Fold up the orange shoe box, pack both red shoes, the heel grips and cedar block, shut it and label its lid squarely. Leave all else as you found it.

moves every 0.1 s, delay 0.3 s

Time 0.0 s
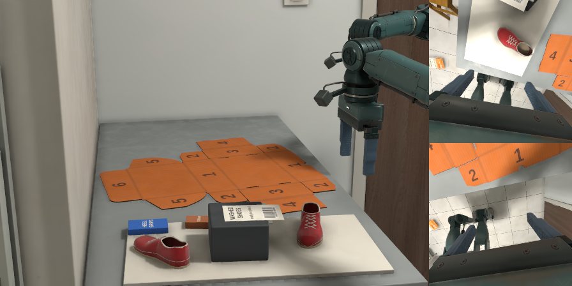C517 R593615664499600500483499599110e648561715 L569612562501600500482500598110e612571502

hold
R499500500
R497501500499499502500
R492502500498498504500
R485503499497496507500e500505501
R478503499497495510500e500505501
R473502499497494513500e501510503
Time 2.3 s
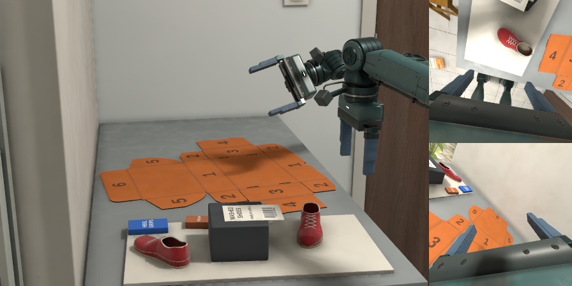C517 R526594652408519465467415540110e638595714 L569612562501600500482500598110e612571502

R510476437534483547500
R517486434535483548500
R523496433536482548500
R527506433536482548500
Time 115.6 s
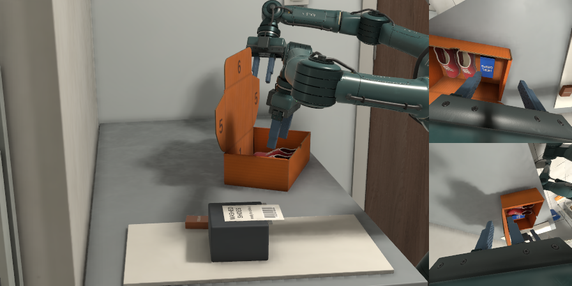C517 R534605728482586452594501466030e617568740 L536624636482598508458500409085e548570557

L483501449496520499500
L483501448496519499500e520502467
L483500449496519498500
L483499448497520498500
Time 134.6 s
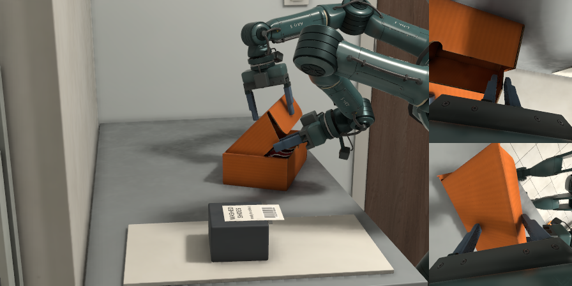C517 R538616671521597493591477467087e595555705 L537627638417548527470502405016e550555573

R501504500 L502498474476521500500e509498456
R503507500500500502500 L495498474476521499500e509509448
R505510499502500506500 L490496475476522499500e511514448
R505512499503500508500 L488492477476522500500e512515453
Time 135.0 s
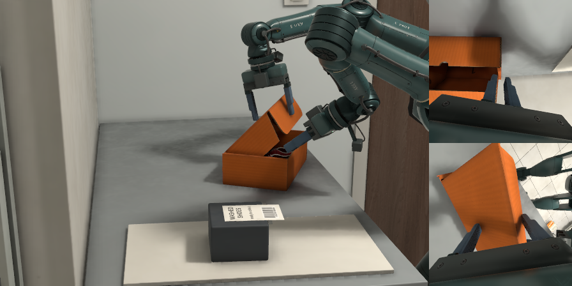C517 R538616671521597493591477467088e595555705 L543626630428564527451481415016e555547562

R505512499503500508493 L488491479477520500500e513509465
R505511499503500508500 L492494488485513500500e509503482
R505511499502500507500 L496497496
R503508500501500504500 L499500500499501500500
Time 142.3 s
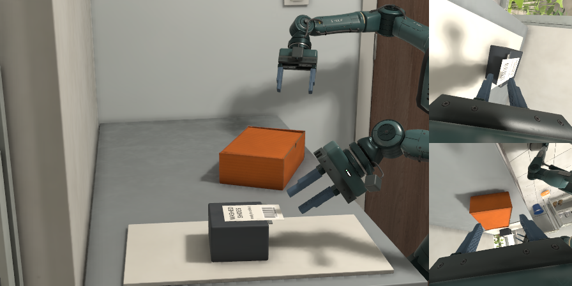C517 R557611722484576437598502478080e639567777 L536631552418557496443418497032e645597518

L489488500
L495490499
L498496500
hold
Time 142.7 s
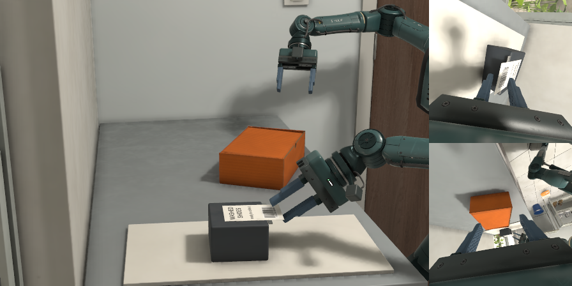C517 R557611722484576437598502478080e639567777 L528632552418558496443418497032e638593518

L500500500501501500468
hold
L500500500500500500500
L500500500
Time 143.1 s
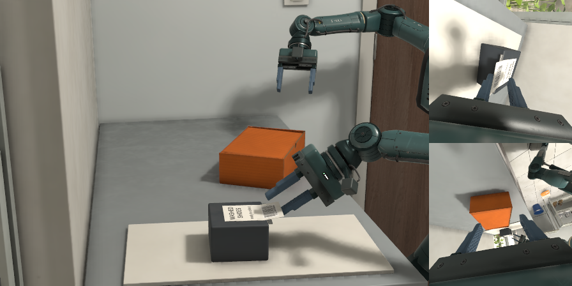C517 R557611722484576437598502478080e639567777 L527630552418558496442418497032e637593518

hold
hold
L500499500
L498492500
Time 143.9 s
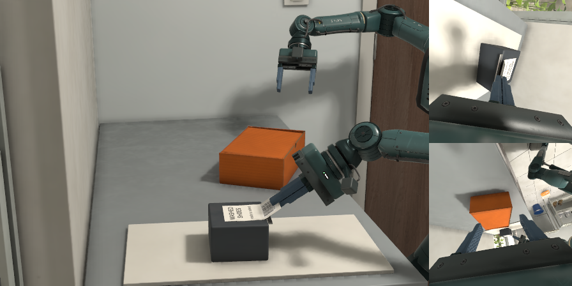C517 R557611722484576437598502478080e639567777 L527629552418558496442418497000e638593518

L490474500
L492475500
L494477500
L497486499
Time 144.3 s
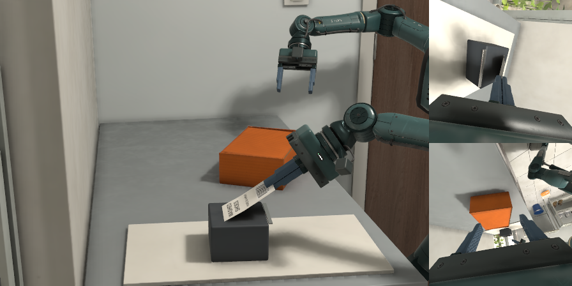C517 R557611722484576437598502478080e639567777 L524619551418558497442418498000e634591518

hold
L500500500
hold
R497501498 L500500504
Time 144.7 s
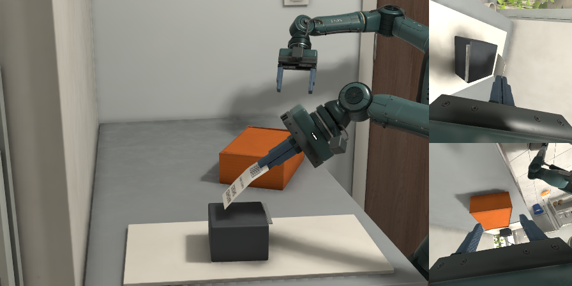C517 R557611722484576437598502478080e639567777 L521610551418558496442418497000e631589518

R482507487500502500500 L502500523500502500500
R465514475500503500500 L504501544500504500500
R457518469500503500500 L505501555500505500500
R458517469500504500500 L506500556500505500500
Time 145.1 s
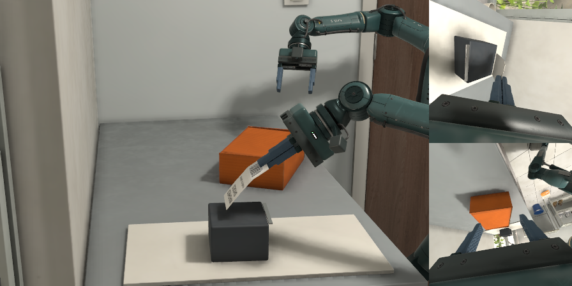C517 R556611721484576437597502478080e636567775 L521610553418558497442418498000e630588518

R461515471500504500500 L506499556500505500500
R465516474500504500500 L506499556500506500500
R474522481500504500500e478508480 L506500556500506500500e464478515
R485527490500504501500e488509489 L506500555500505500500e462475518
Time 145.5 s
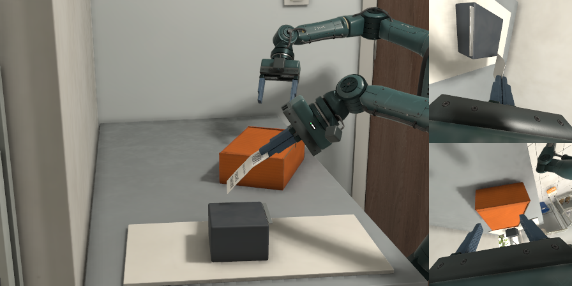C517 R541618710481576437596502474080e622569768 L523610573418558502442418501000e622583519

R493527496500504501500 L506499556500505501500e461475522
R498524499500504500500 L507501557501506500500
R500514500 L506501556501506500500
R501506501500501500500 L506500555500505500500
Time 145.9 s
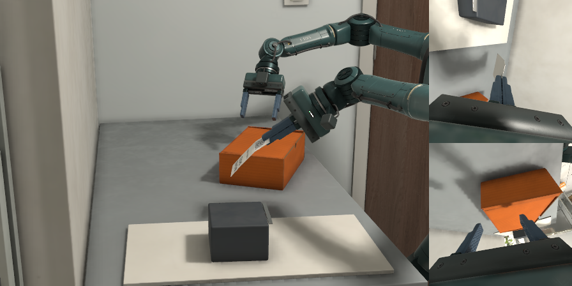C517 R529628702478576439595502468080e611573759 L527609599418557508443418506000e602571529

L505500556500505499500e463482541
L505500556500506499500e467483544
L506500556500506500500e470487546
L506500556500505500500e473490547
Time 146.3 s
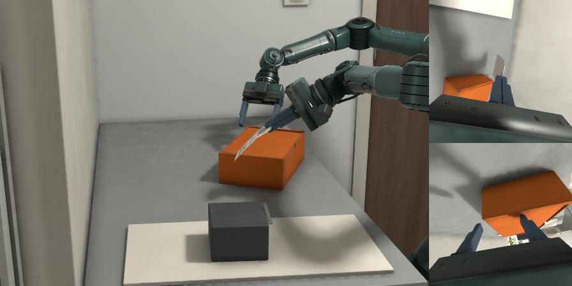C517 R529632701476575439594502465080e611575759 L530609620419557514444418510000e590566540

L505499555500505500500e477493548
L506500556501506500500e481495548
L506500556501506500500e485495548
L505500552500505500500
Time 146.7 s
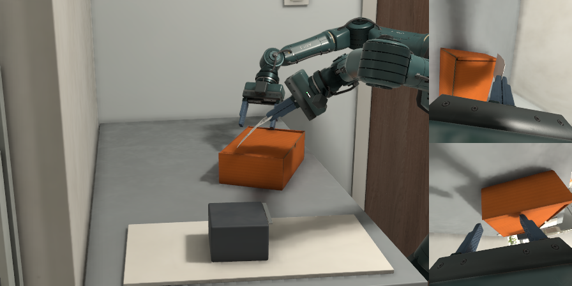C517 R529632702476575438593501464080e611575759 L532609644421557520445418515000e577560560

L503500532500503500500
L501500511
hold
hold
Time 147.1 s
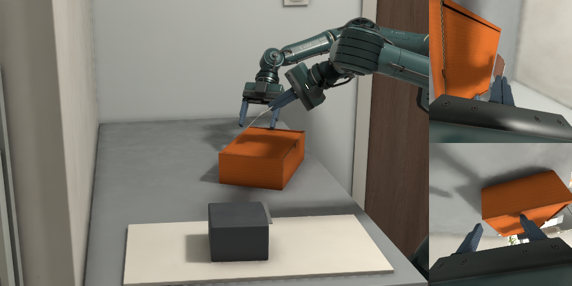C517 R529632702476575438593501464080e611575759 L535609667422557526446418519000e570558581

hold
hold
L499500499
hold
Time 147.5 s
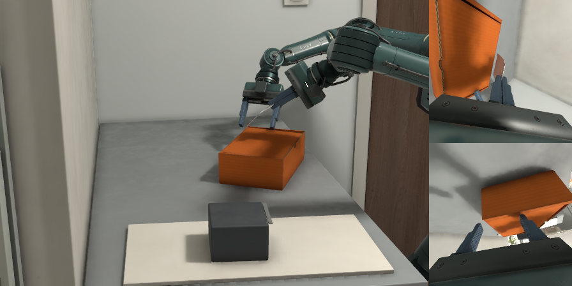C517 R529632702476575438593501464080e611575759 L536609670423557527446418519000e570558583

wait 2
R501507500 L501509498
R501509500 L503519496
L506525496
L508526496
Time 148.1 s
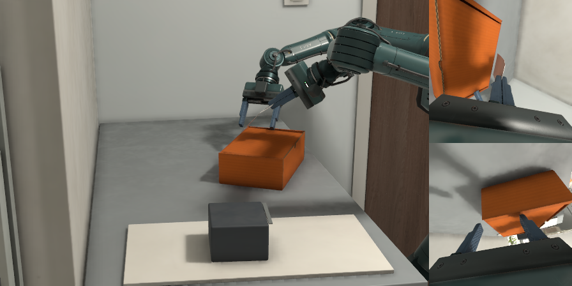C517 R529632702476575438593501464080e611575759 L536609670423557527446418519000e570558583

L509526497
L509525497
L506524498
L504521499499501499513
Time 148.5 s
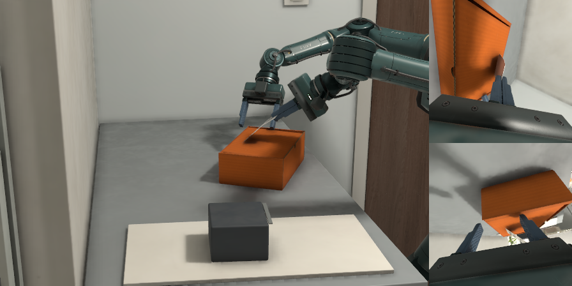C517 R529632702476575438593501464080e611575759 L538618668422557527446418519000e568563583

L502513500
L501505500500500500500
R500509501
L501500500
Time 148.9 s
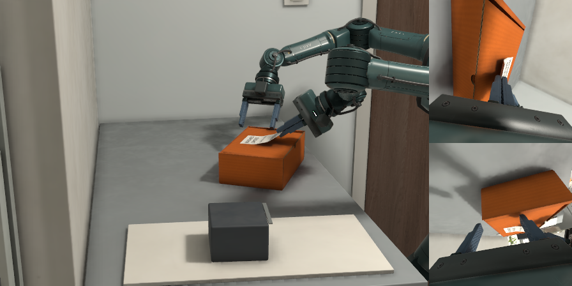C517 R529632701476575438593501465080e611575759 L541628667423558527446418520011e567569584

L506500498e501495501
L513500496
L516500494
L516500494
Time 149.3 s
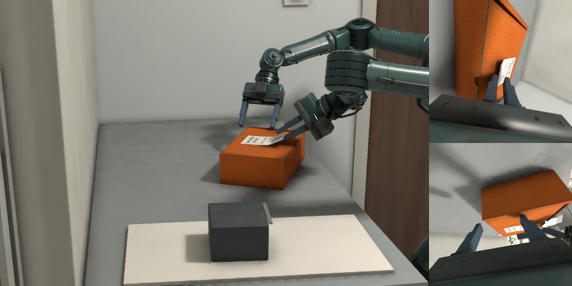C517 R529632701476575438594501465080e611575759 L542629667423557527446418519013e567569585

L509500496
L503501499
hold
hold
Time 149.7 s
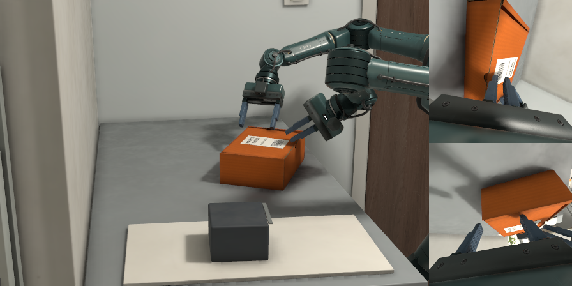C517 R529632701476575438594500465080e611575759 L548629664423557528446418519013e567568584

hold
hold
L499501501
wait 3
R503501500 L479495509499500497500
R508494498 L459490517498500494500
R520492493 L451491519498500492500
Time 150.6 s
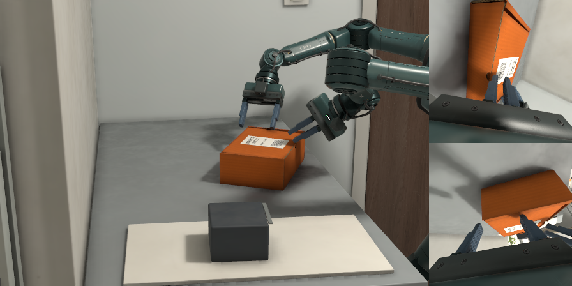C517 R529632701476575438594500465080e611575759 L549629664423557527446418519013e567569585

R529495490 L453495517498500492500
R522503494 L457499515498500493500e499497514
R508509499 L462504513498500493500
R501510501 L475512508498500493500
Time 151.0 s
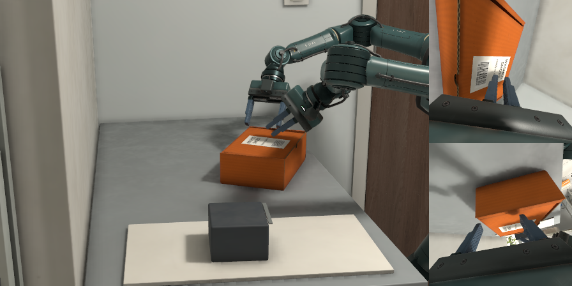C517 R536630699476575439594502465080e616572763 L531626672429566525438425522013e567567587

R500509500 L489519503498500493500
R501510500 L497514501
hold
hold
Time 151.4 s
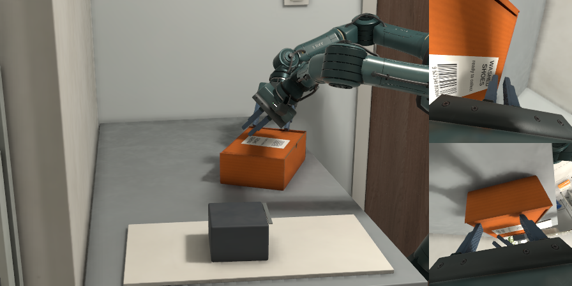C517 R538632698475575439594503465080e617572764 L520629675435573523431431523013e566567591

R501510500
R501511500 L501504500
L510504497
L521504493499500499500
L528505491
L529505490
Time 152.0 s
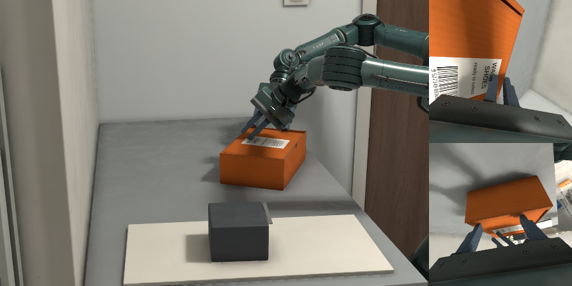C517 R538632698474575439593503465080e617573765 L520631676436574522430432524013e566569592

L529505490
L529505490
L529505490e501497493
L527505491e501496495
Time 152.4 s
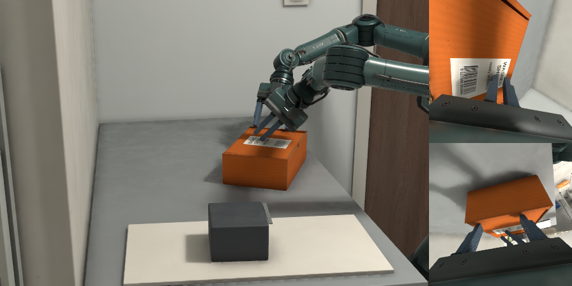C517 R539632698475575438594503466080e617573765 L530631672436574522431432524012e566568589

L518505494e501496498
Le500500498
hold
hold
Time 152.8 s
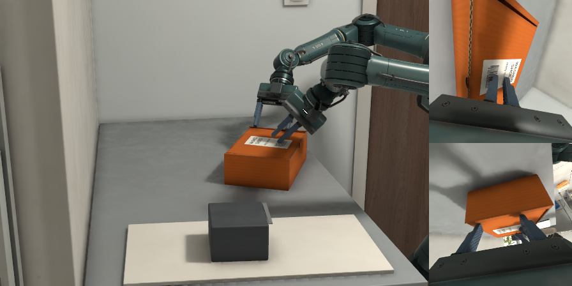C517 R539632698475574438594503466080e617573764 L542631668436573522431432524012e567566586

L508504498
R498508502 L514501496
R498489502 L512483496
R500469503501502498520e504479499 L504463496500500499540
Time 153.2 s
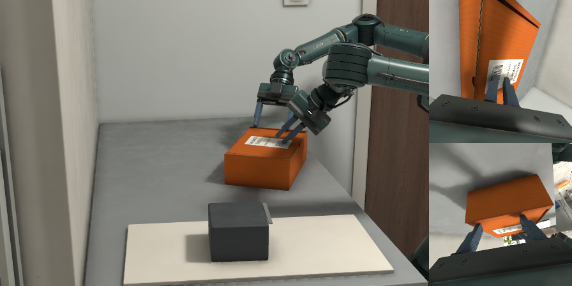C517 R539632698475574438594503466080e617573764 L542631668436574522431432524012e567566586

R506456504 L497460488500500500540
R514461508 L494471477500500500540
R523474513500500500500 L489483467500500500540e513492463
R531484518 L487491462500500500540e515497459
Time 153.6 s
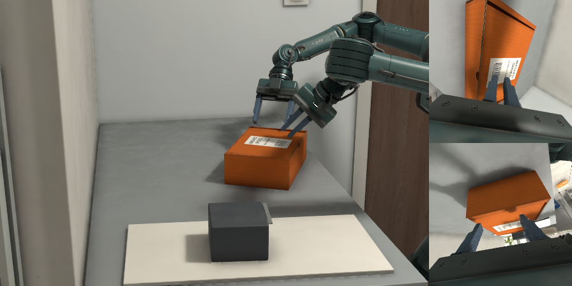C517 R538626699476575439594502465083e618569764 L546624666437574522430433524018e568562583

R536489521 L487494460500500500540
R534491520 L486495460500500500540
R522495512 L485496459500499500537
L486496459
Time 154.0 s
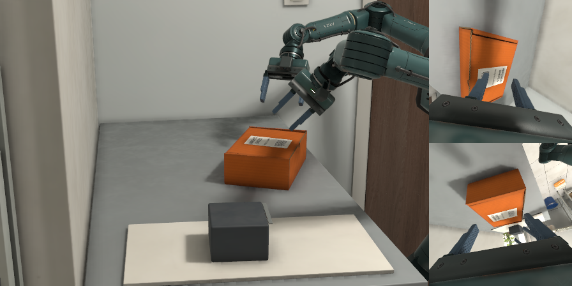C517 R550613705475575439593502464099e632563772 L541615652437574522430433524059e575559564

R501501500 L486496459499500500500
L487496462e523506470
L492497476
L498499492
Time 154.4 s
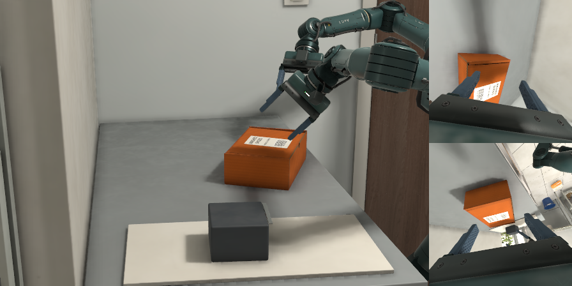C517 R557611709475575439593502465099e638564775 L535613637437574522430433524090e581562551

hold
hold
hold
hold
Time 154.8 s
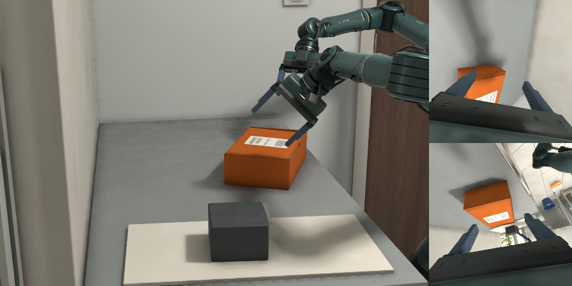C517 R557611709475575439594502465099e638564775 L532612626437574522430433524100e588564543

L500500500
L500499500
hold
hold
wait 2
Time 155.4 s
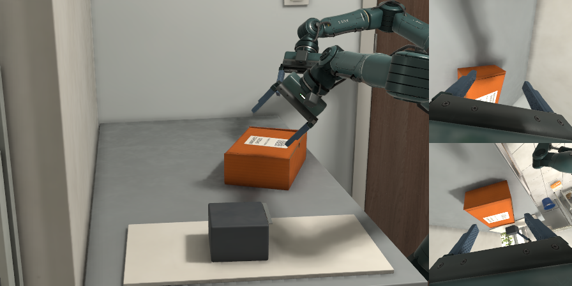C517 R557611709476575439594502465099e638564775 L532612626437574522430433524100e588563543

hold
hold
hold
hold
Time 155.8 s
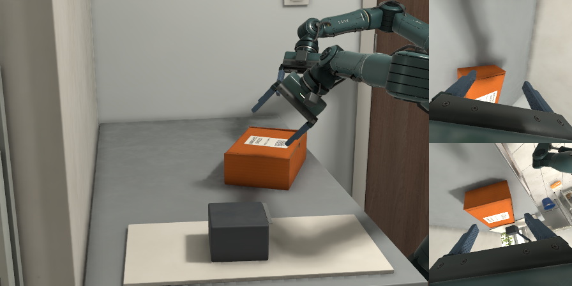C517 R557611709476575439594502465099e638564775 L532612626437574522430433524100e588563543

hold
hold
hold
hold
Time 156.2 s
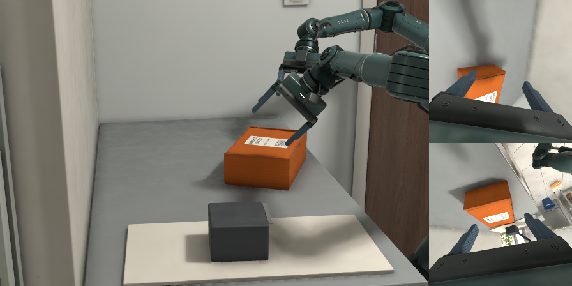C517 R557611709476575439594502465099e638564775 L532612626437574522430433524100e588563543

done
